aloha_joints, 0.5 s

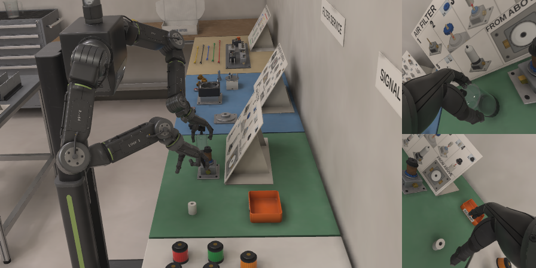R joints -16 38 -14 130 19 -65 21, 371 -208 182, 0 0 -100, 97 26 0, 81, tips 13 -11 103, 20 89 104, 5 90 105, -8 34 56, -18 33 50. L joints 64 47 -126 112 6 -70 128, 392 226 89, 0 0 -100, -94 -35 0, 62, tips 13 -1 105, 20 -76 105, 5 -76 106, -8 -35 51, -18 -33 46. Torso joints 919. Base. Camera 482 -1682 1002, -4 90 -42, 100 3 -5
[1.122, 0.813, -2.205, 1.946, 0.103, -1.218, 2.234, 0.77, 0.013, -0.001, 0.105, 0.020, -0.076, 0.105, 0.005, -0.076, 0.106, -0.008, -0.035, 0.051, -0.018, -0.033, 0.046, -0.282, 0.669, -0.250, 2.271, 0.327, -1.128, 0.360, 1.00, 0.013, -0.011, 0.103, 0.020, 0.089, 0.104, 0.005, 0.090, 0.105, -0.008, 0.034, 0.056, -0.018, 0.033, 0.050, 0.919, 0.000, 0.000, 0.000]

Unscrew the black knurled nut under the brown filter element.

[1.260, 1.007, -2.180, 2.131, 0.067, -0.925, 1.734, 0.71, 0.013, -0.005, 0.105, 0.019, -0.074, 0.105, 0.005, -0.075, 0.106, -0.008, -0.034, 0.055, -0.017, -0.033, 0.050, -0.282, 0.668, -0.251, 2.267, 0.327, -1.124, 0.359, 1.00, 0.013, -0.010, 0.103, 0.020, 0.089, 0.104, 0.005, 0.090, 0.105, -0.009, 0.034, 0.056, -0.017, 0.033, 0.050, 0.919, 0.000, 0.000, 0.000]
